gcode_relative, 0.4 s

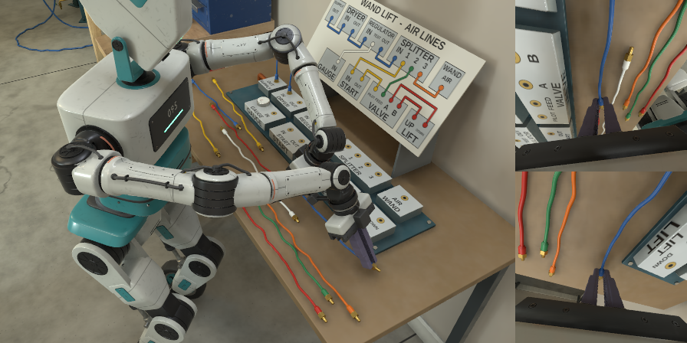R 675 -53 844, 47 -10 -88, 37 92 9, 12. L 414 159 843, -42 22 -88, -46 -89 -1, 12. Base. Camera 639 -826 1783, -23 71 -67, 95 32 0

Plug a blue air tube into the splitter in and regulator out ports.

T1 G91 G1 X-7.9 Y-35.2 Z27.2 A12.2 B7.9 C-7.7 S0.0
T2 G91 G1 X25.3 Y-10.3 Z27.4 A-5.2 B-10.7 C-5.0 S0.3
